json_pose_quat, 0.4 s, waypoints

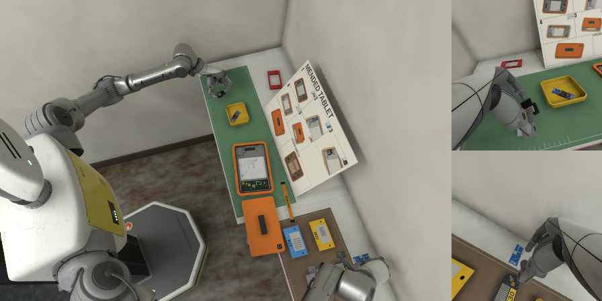R 742 -513 40, 7 12 -99, 97 -23 4, 9, tips 17 33 122, 18 69 124, 7 47 80, -11 43 71. L 655 331 52, -6 -42 -91, -99 13 0, 18, tips 16 -27 123, 18 -72 124, 7 -49 67, -11 -47 60. Base. Camera 373 -367 1075, 15 39 -91, 88 -47 -6
{"right": {"position": [0.742, -0.513, 0.040], "rotation": [0.028, -0.782, -0.619, -0.064], "gripper": 0.009, "thumb": [0.017, 0.033, 0.122], "index": [0.018, 0.069, 0.124], "middle": [0.007, 0.047, 0.080], "ring": [-0.011, 0.043, 0.071]}, "left": {"position": [0.655, 0.331, 0.052], "rotation": [0.164, 0.642, -0.735, 0.143], "gripper": 0.018, "thumb": [0.016, -0.027, 0.123], "index": [0.018, -0.072, 0.124], "middle": [0.007, -0.049, 0.067], "ring": [-0.011, -0.047, 0.060]}, "base": [0.000, 0.000, 0.000]}

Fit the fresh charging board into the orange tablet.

{"right": {"position": [0.752, -0.524, 0.032], "rotation": [0.024, -0.783, -0.619, -0.063], "gripper": 0.008, "ring": [-0.011, 0.043, 0.070]}, "left": {"position": [0.655, 0.332, 0.052], "rotation": [0.165, 0.642, -0.735, 0.144], "gripper": 0.002, "thumb": [0.015, -0.041, 0.119], "index": [0.020, -0.059, 0.118]}}
